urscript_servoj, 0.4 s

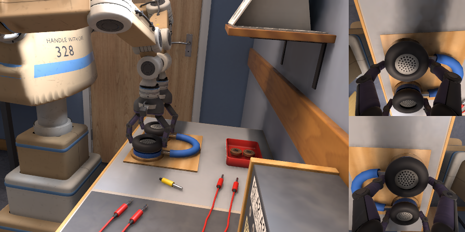R joints 103 -1 -115 92 -64 10 3, 365 -69 45, 0 0 -100, -100 0 0, 90, tips 0 -54 146, 0 52 146. L joints 102 -2 -115 90 -64 9 2, 367 66 38, 0 0 -100, 100 0 0, 90, tips 0 53 146, 0 -53 146. Torso joints 441. Base. Camera 554 -838 419, -13 93 -34, 98 16 6
servoj([1.7968, -0.0205, -2.0143, 1.5977, -1.1203, 0.1747, 0.0439]) # right
rq_move(73) # right
set_thumb([0.000, -0.054, 0.146]) # right
set_index([0.000, 0.052, 0.146]) # right
servoj([1.7744, -0.0277, -2.0137, 1.5749, -1.1197, 0.1590, 0.0342]) # left
rq_move(73) # left
set_thumb([0.000, 0.053, 0.146]) # left
set_index([0.000, -0.053, 0.146]) # left
set_torso([0.441])
set_base([0.000, 0.000, 0.0000])

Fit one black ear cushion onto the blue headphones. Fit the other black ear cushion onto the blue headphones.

servoj([1.7610, -0.0320, -2.0378, 1.5605, -1.1021, 0.1560, 0.0214]) # right
rq_move(104) # right
set_thumb([0.000, -0.014, 0.140]) # right
set_index([0.000, -0.004, 0.131]) # right
servoj([1.7669, -0.0309, -2.0190, 1.5628, -1.1176, 0.1643, 0.0250]) # left
rq_move(100) # left
set_thumb([0.000, 0.049, 0.146]) # left
set_index([0.000, -0.045, 0.146]) # left
set_torso([0.440])
set_base([0.000, 0.000, -0.0001])
